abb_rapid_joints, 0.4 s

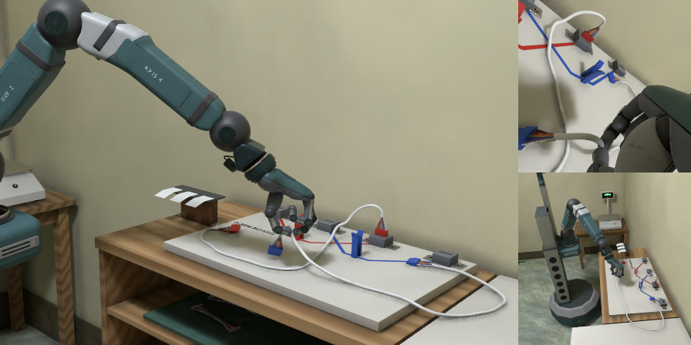R joints 66 29 99 11 -20, 322 -569 88, -15 -17 -97, 65 -76 4, 0, tips 18 36 107, 19 52 108, 7 45 63. Torso joints 478. Base. Camera -754 -1106 505, 84 48 -24, 50 -86 2
MoveAbsJ [65.5,29.4,98.7,11.0,-20.0], vmax, fine, tool0;
g_MoveTo 0.0;
Set_thumb [18.4,36.0,106.6];
Set_index [19.0,51.9,108.3];
Set_middle [6.8,45.4,62.8];
Set_torso [478.3];
Set_base [0.0,0.0,0.0];

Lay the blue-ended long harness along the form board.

MoveAbsJ [65.9,30.9,91.4,30.0,10.8], vmax, fine, tool0;
Set_thumb [18.4,43.9,102.6];
Set_index [20.5,44.4,103.8];
Set_middle [6.9,45.4,62.7];
